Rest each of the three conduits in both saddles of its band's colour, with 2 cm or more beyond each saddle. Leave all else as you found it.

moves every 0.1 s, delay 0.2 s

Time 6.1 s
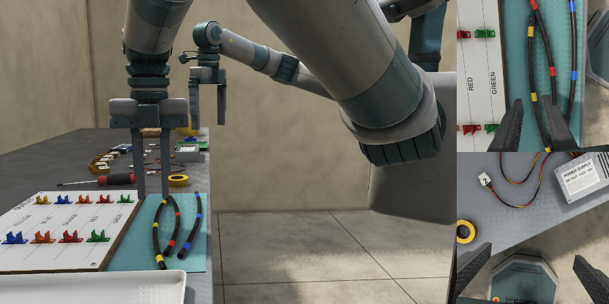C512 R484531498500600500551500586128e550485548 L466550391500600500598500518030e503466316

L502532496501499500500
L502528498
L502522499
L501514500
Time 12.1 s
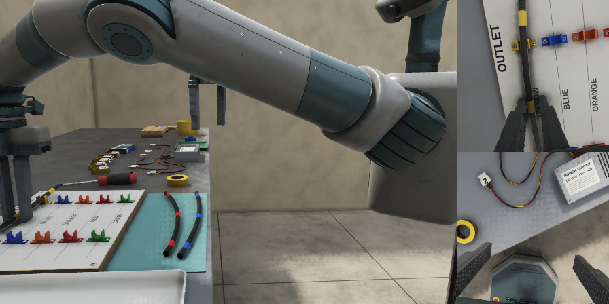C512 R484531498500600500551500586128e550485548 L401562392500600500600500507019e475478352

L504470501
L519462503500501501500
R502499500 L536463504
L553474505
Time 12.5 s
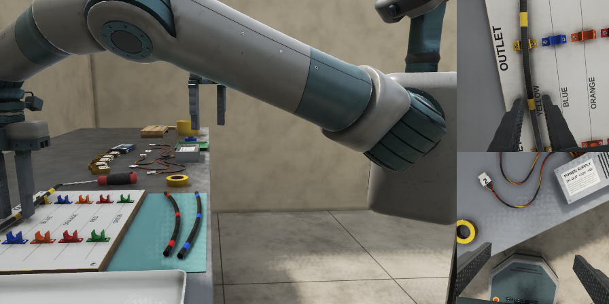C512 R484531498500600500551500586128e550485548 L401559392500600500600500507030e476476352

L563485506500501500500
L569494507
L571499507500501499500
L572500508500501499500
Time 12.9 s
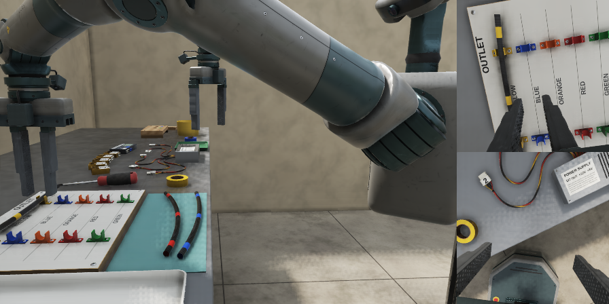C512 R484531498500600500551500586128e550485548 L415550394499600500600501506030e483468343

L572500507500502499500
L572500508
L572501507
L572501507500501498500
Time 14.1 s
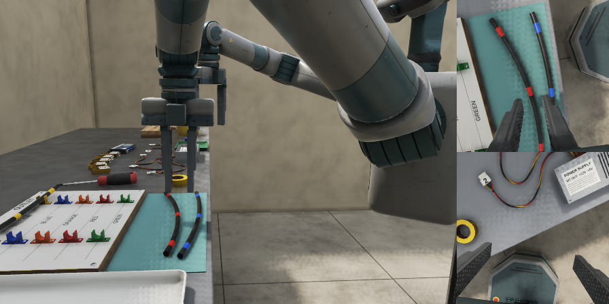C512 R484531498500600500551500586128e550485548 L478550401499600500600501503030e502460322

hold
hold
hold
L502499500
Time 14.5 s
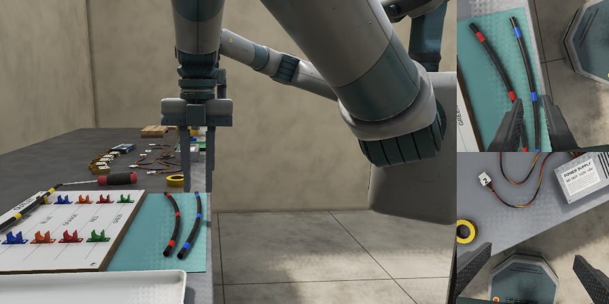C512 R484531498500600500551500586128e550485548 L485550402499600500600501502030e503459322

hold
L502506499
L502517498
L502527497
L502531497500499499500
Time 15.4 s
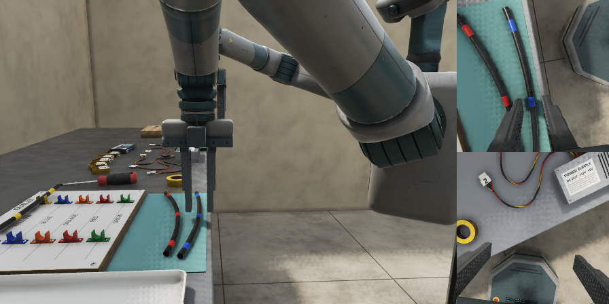C512 R484531498500600500551500586128e550485548 L486561401501600500600499502030e500462322

hold
hold
hold
L501500500500500500470
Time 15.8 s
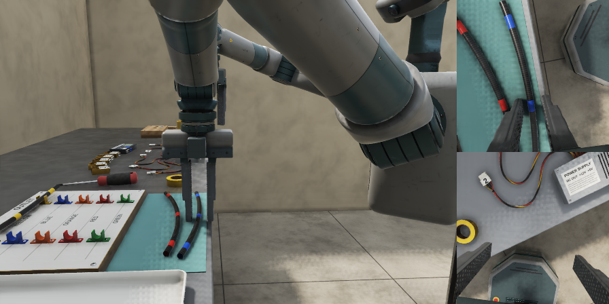C512 R484531498500600500551500586128e550485548 L486565400501600500600499503030e498464323

hold
hold
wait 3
L502484500
L499470500
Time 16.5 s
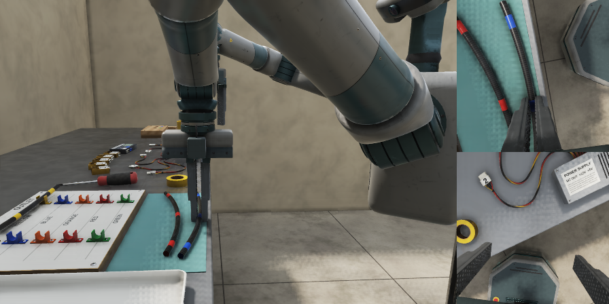C512 R484531498500600500551500586128e550485548 L486565400500600500600500503008e498464323

L485458499
L469458498
L452469496
L439483495500499501500
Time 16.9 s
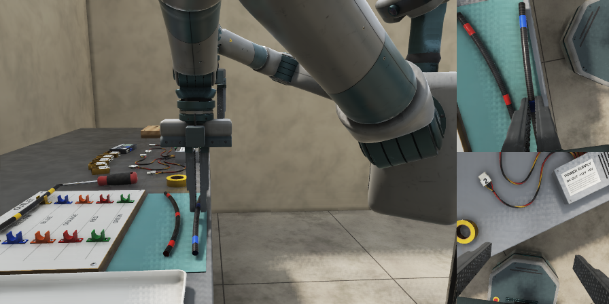C512 R484531498500600500551500586128e550485548 L484558400500600500600500503008e501462322

L433493494
L430497493499498501500
L429498493
L429499493
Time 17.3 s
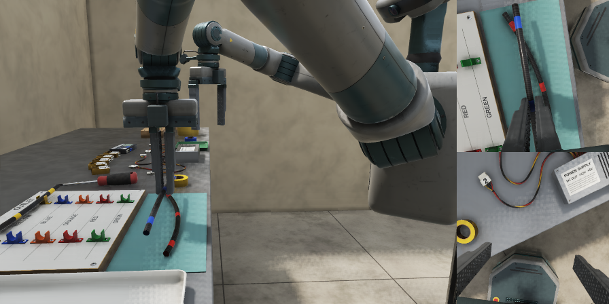C512 R484531498500600500551500586128e550485548 L467551399501600501600499503008e499462323

L428499493500499502500
L429499493500498502500
L432499494
L436500495
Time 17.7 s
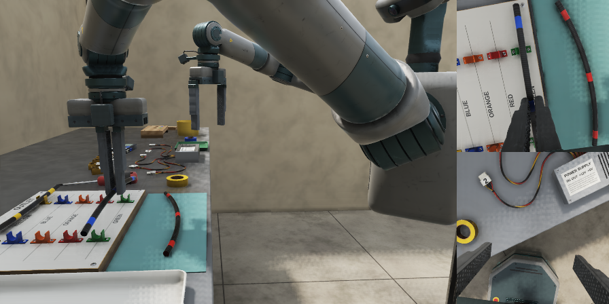C512 R484531498500600500551500586128e550485548 L444550396502600500600498504008e493464330

L444501495500499502500
L453502496
L466506497
L478510498
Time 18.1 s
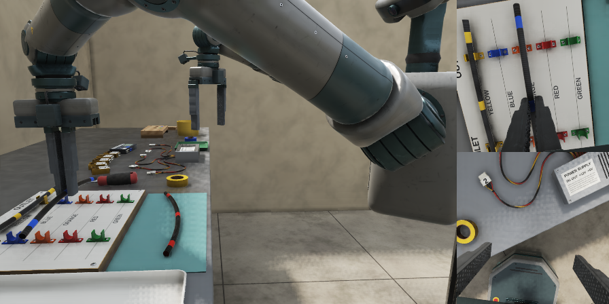C512 R484531498500600500551500586128e550485548 L422550394502600500600498506008e485467339

L489509499
hold
hold
hold
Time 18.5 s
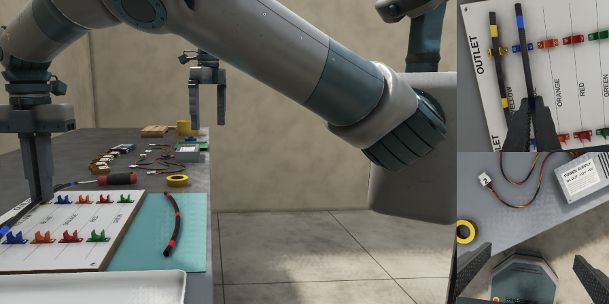C512 R484531498500600500551500586128e550485548 L413553393500600500600499507008e481470344

hold
L501506500
L501513499500499500500
L501518499
L501519499
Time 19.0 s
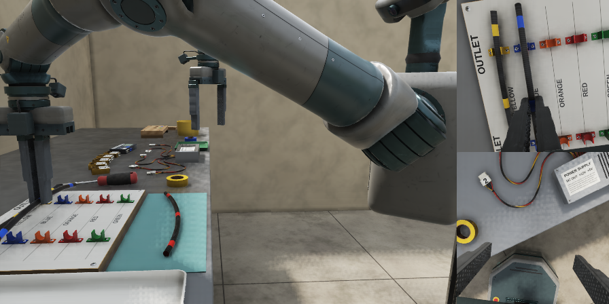C512 R484531498500600500551500586128e550485548 L412554393500600500600500506008e481470344

L501516500
L501511500
L501506500
L501503500499500501511
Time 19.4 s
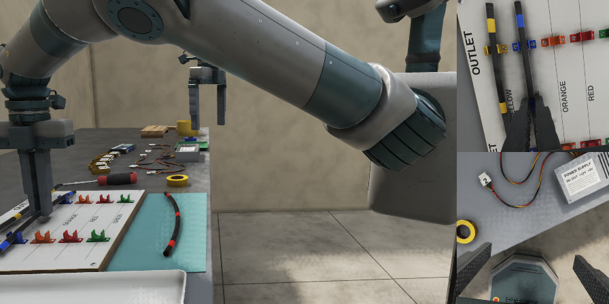C512 R484531498500600500551500586128e550485548 L412560393500600500600500507008e480473344

hold
hold
L502498501500500500500
hold
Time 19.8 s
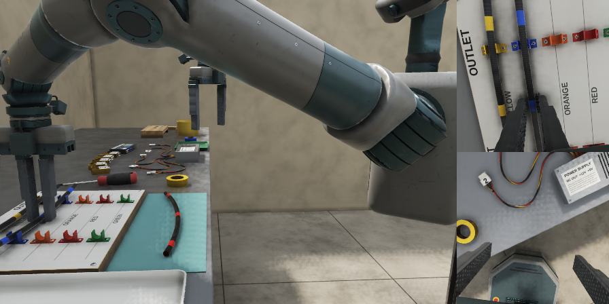C512 R484531498500600500551500586128e550485548 L412562393500600500600500507019e480473344

hold
hold
L501484500500500500510
L504470500
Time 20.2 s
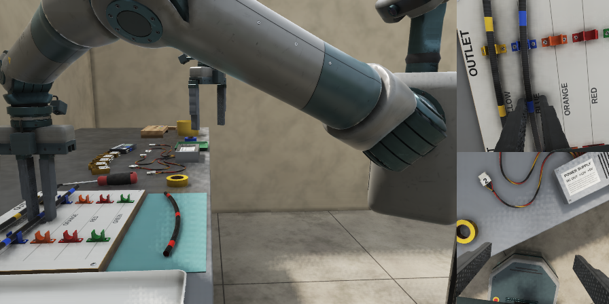C512 R484531498500600500551500586128e550485548 L412562393500600500600500507019e480473344

L519461503500499500500
L536463506500498500500
L553474508500497500500
L563486510500496500500
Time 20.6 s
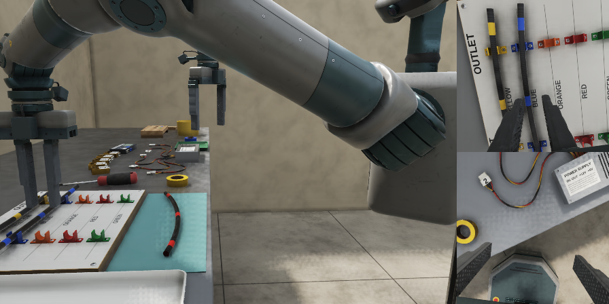C512 R484531498500600500551500586128e550485548 L415554394500600500600500508029e481470344

L569495511500496500500
L571499511500496499500
L572500511500496499500
L572500511500496499500
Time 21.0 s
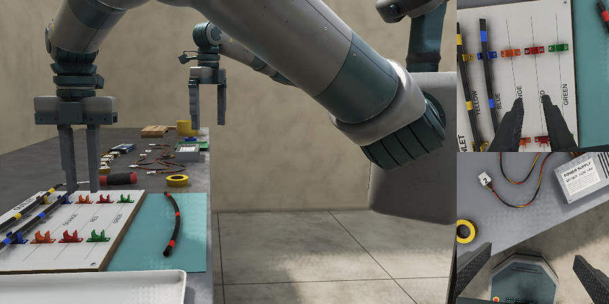C512 R484531498500600500551500586128e550485548 L434549397499600500599501512029e489464335

L569500511500496499500
L564500510
L557500509501497498500
L549500508
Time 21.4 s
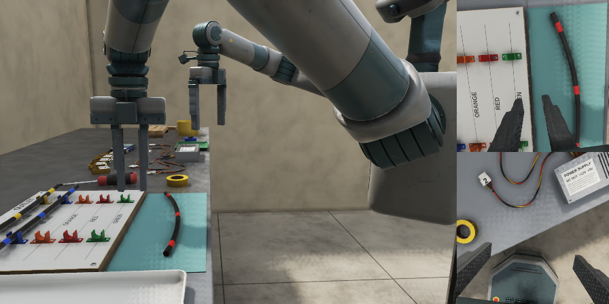C512 R484531498500600500551500586128e550485548 L456550400498600500599502516029e496460329

L539500506500498499500
L530500505500498499500
L520500503
hold
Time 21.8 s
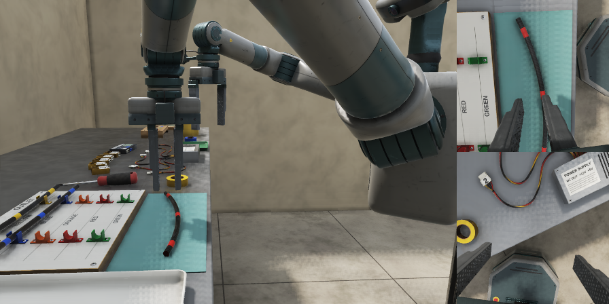C512 R484531498500600500551500586128e550485548 L471550403499600500598501519029e500458326

hold
hold
hold
L502511499
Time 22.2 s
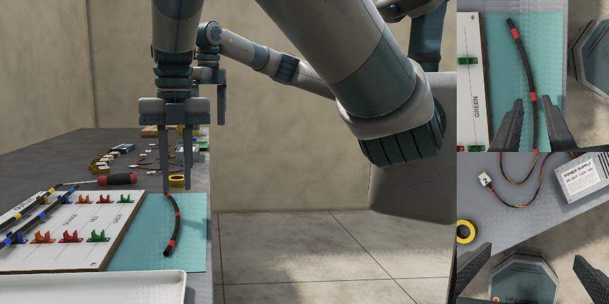C512 R484531498500600500551500586128e550485548 L474550403500600500598500520029e501457326

L503523497
L503531496
L502532497
L502527499500499500500
L502521500
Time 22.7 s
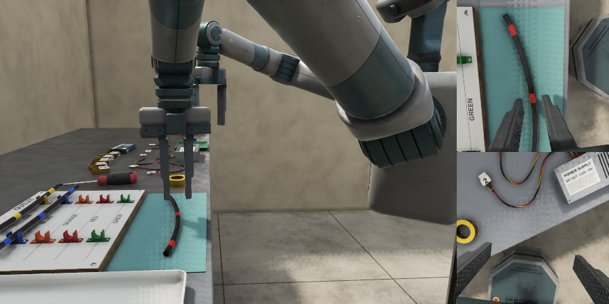C512 R484531498500600500551500586128e550485548 L475556403500600500598500520029e499459326

L502514500
L501508500
hold
hold
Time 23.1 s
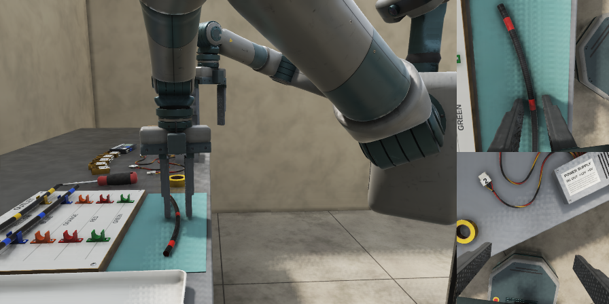C512 R484531498500600500551500586128e550485548 L475564402500600500598500521029e496461328

hold
L501499500500500500471
hold
hold
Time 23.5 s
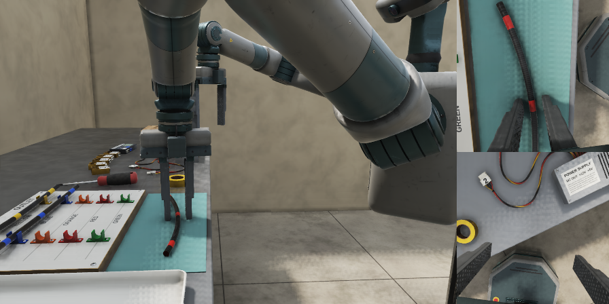C512 R484531498500600500551500586128e550485548 L475565402500600500598500521029e496462328

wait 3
L502483500
L499467500500501500500
L485456498500503501500
L468456495500504501500
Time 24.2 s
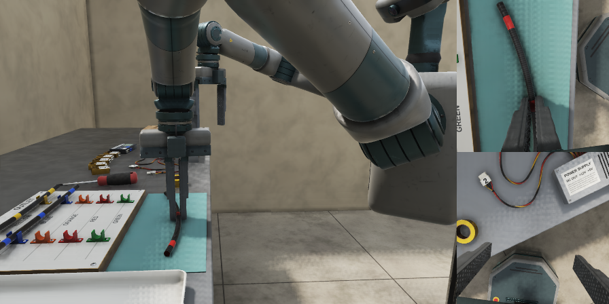C512 R484531498500600500551500586128e550485548 L475564402500600500598500521008e496462327

L450468491500506500500
L438482489499506500500
L433492488499506500500
L434497488499506501500
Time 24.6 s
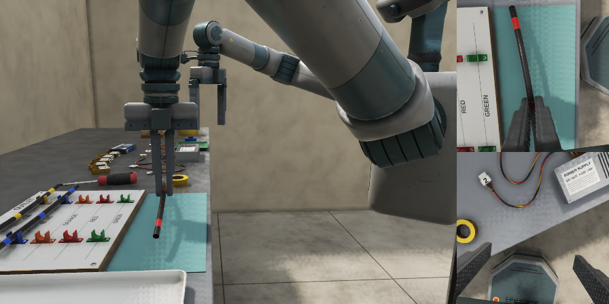C512 R484531498500600500551500586128e550485548 L466551401500600500599500517008e499460325

L441499489500506502500
L450501491500505502500
L463506493
L476510496
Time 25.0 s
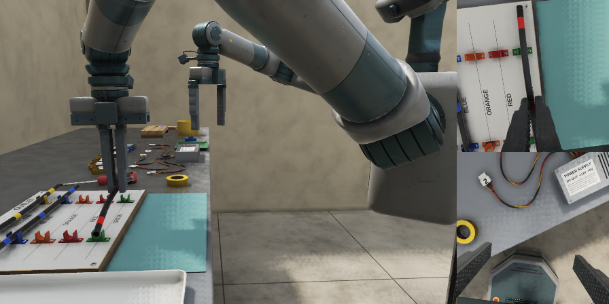C512 R484531498500600500551500586128e550485548 L445549397501600500600499510008e494463330

L487509498
hold
hold
hold
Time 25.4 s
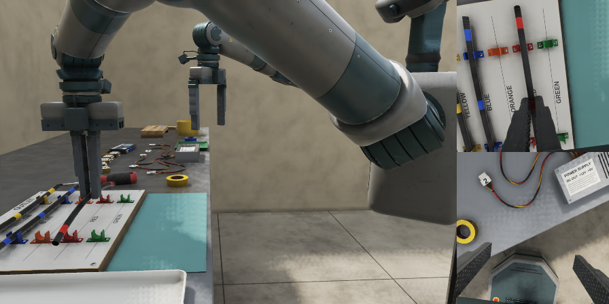C512 R484531498500600500551500586128e550485548 L435552395500600500600500507008e490465332

hold
L501507500
L501515499
L501521499
L501521499
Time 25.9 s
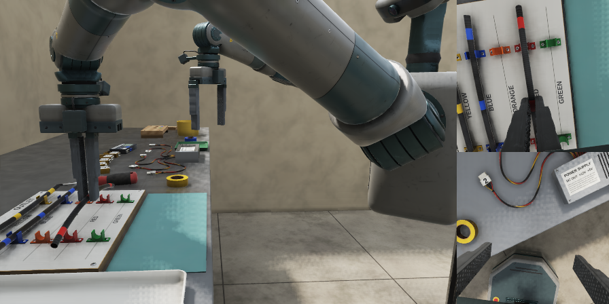C512 R484531498500600500551500586128e550485548 L434553395500600500600500507008e490466333

L501517500
L501512500
L501507500
L502504500500500500511
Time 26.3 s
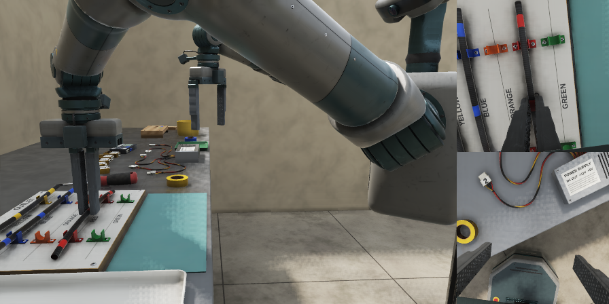C512 R484531498500600500551500586128e550485548 L434560394500600500600500507008e488468333

hold
hold
hold
hold
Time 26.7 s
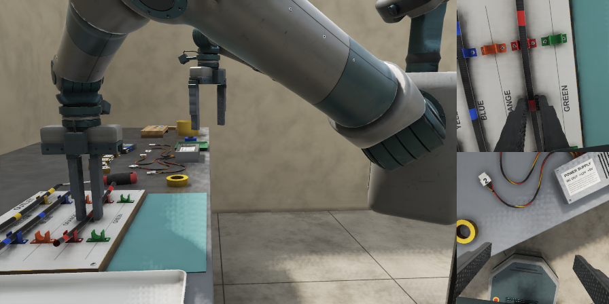C512 R484531498500600500551500586128e550485548 L434562394500600500600500507019e488469333

hold
L501484501
L500468500500500500540
L498450498500501501540
L495440494500500500540
L488438486500500500540
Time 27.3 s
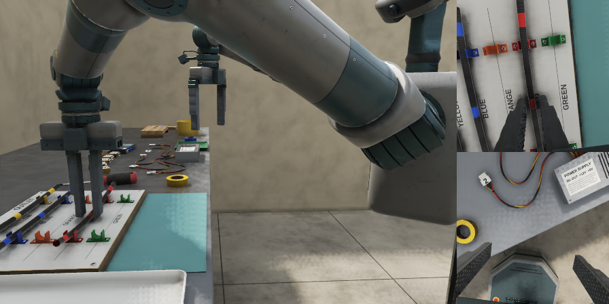C512 R484531498500600500551500586128e550485548 L434559394500600500600500507033e489468333

L480440480500500500540
L475445476500500500528
L475450475
L477457477
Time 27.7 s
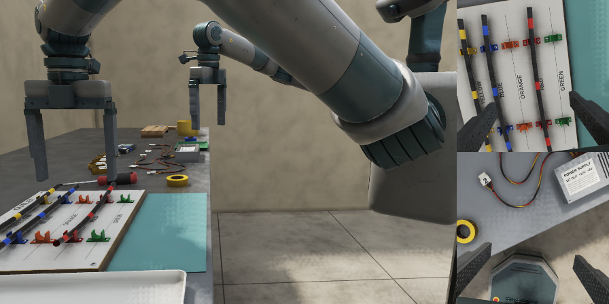C512 R484531498500600500551500586128e550485548 L430540391500600500600500507114e492463332

L480463480
L484471484
L488477488
L493485492
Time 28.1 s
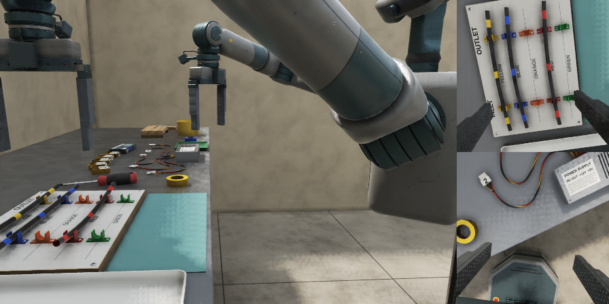C512 R484531498500600500551500586128e550485548 L422525383500600501600500507127e493460334

hold
hold
hold
hold
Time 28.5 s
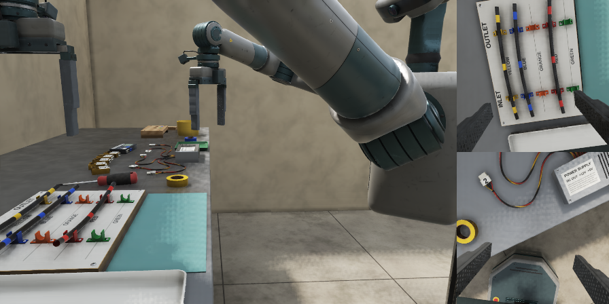C512 R484531498500600500551500586128e550485548 L419520380500600501600500507127e492459336

hold
hold
hold
hold
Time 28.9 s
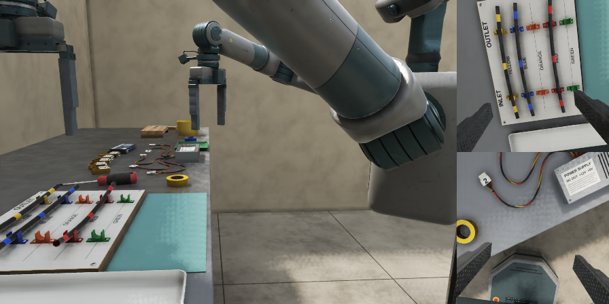C512 R484531498500600500551500586128e550485548 L419520380500600500600500507127e492459336

hold
hold
hold
hold
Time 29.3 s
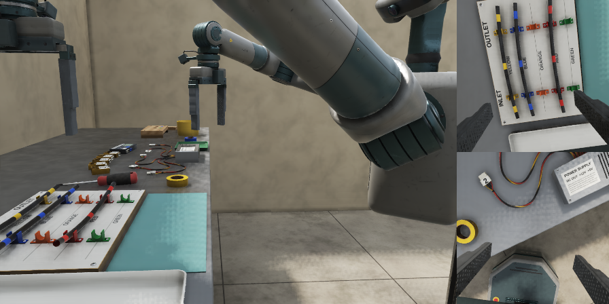C512 R484531498500600500551500586128e550485548 L419520380500600500600500507127e492459336

done
